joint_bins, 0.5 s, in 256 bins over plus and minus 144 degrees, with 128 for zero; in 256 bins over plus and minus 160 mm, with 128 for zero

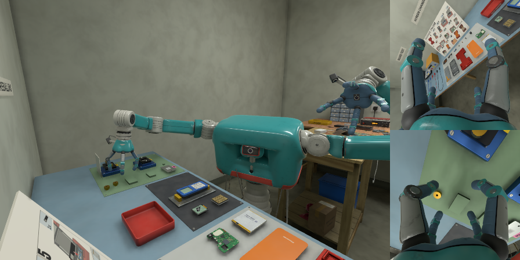R joints 90 69 -57 77 88 -100 -117, 588 -390 55, 13 -4 -99, -81 57 -13, 80, tips 0 -47 123, 47 0 123, 0 47 123, -47 0 123. L joints 23 93 64 132 -78 90 -53, 334 353 309, 89 -23 -38, -29 -95 -9, 126, tips 0 73 123, 73 0 123, 0 -73 123, -73 0 123. Torso joints 217. Base. Camera 1026 318 370, -79 -58 -20, -59 81 -2

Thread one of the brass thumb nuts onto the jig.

133 114 125 102 126 124 110 164 128 128 128 128 128 128 128 128 128 128 128 128 128 128 128 128 128 128 128 255 128 128 128 128 128 128 128 128 128 128 128 128 128 128 128 128
